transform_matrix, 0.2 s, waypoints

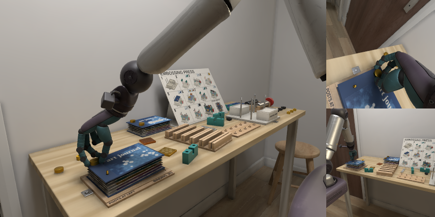R 565 214 63, 0 -1 -100, 82 57 0, 6, tips 16 35 123, 32 67 126, 5 44 115, -10 43 56, -22 42 51. Base. Camera 83 433 298, 71 -67 -21, -69 -72 -3
matrix: -0.573 0.820 0.003 0.565 0.820 0.573 -0.007 0.214 -0.008 -0.001 -1.000 0.063; gripper: 0.006; thumb: 0.016 0.035 0.123; index: 0.032 0.067 0.126; middle: 0.005 0.044 0.115; ring: -0.010 0.043 0.056; little: -0.022 0.042 0.051
base: 0.000 0.000 0.000

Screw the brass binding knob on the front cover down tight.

matrix: -0.577 0.817 0.004 0.564 0.817 0.577 -0.007 0.216 -0.007 -0.001 -1.000 0.064; gripper: 0.030; thumb: 0.017 0.022 0.123; index: 0.030 0.076 0.125; middle: 0.006 0.065 0.122; ring: -0.010 0.041 0.058; little: -0.022 0.041 0.053
